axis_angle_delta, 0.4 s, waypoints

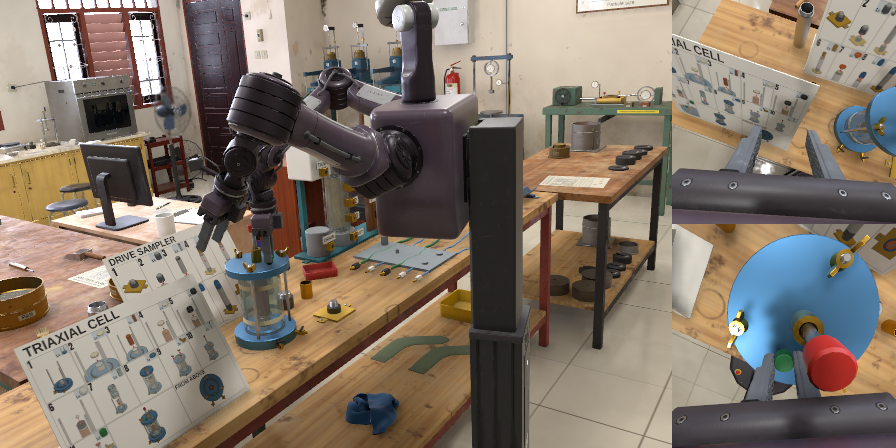R 480 -24 241, 0 0 -100, 31 -95 0, 20. L 457 249 375, 50 0 -87, 0 -100 0, 50. Base. Camera -298 1284 759, 39 -88 -28, -92 -38 -8

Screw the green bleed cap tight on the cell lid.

right position: 0.0 0.0 -0.1; rotation: 0.00 0.00 -1.00 38.1; gripper: 1.8
left position: 0.0 0.0 0.0; rotation: 0.94 0.33 -0.13 0.1
base: 0.0 0.0 0.0
